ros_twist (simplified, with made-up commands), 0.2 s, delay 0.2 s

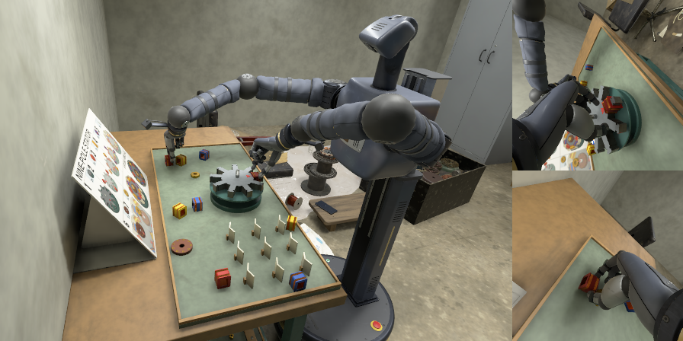R 668 -329 46, 0 0 -100, 4 -100 0, 15, tips 15 25 124, 16 66 125, 6 44 72, -10 40 64, -21 39 57. L 433 -30 125, 46 2 -89, -6 100 -1, 25, tips 14 -19 124, 15 -75 125, 6 -43 72, -10 -41 63, -22 -40 57. Base. Camera 795 808 628, -34 -81 -48, -93 34 9

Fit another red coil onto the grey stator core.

right_twist: {linear: {x: -0.015, y: 0.023, z: 0.118}, angular: {x: 0.01, y: -0.04, z: 0.31}}
right_gripper: {position: 0.000}
right_thumb: {thumb_x: 0.000, thumb_y: 0.000, thumb_z: 0.000}
right_index: {index_x: 0.000, index_y: 0.000, index_z: 0.000}
right_middle: {middle_x: 0.000, middle_y: 0.000, middle_z: -0.010}
right_ring: {ring_x: 0.000, ring_y: 0.000, ring_z: -0.009}
right_little: {little_x: -0.001, little_y: 0.000, little_z: -0.005}
left_twist: {linear: {x: 0.116, y: 0.188, z: -0.007}, angular: {x: -0.07, y: 0.26, z: 0.86}}
left_gripper: {position: 0.026}
left_thumb: {thumb_x: 0.000, thumb_y: 0.000, thumb_z: 0.000}
left_index: {index_x: 0.000, index_y: 0.000, index_z: 0.000}
left_middle: {middle_x: 0.000, middle_y: 0.000, middle_z: 0.000}
left_ring: {ring_x: 0.000, ring_y: 0.000, ring_z: 0.005}
left_little: {little_x: 0.000, little_y: 0.000, little_z: 0.000}
cmd_vel: {linear: {x: 0.000, y: 0.000}, angular: {z: 0.00}}
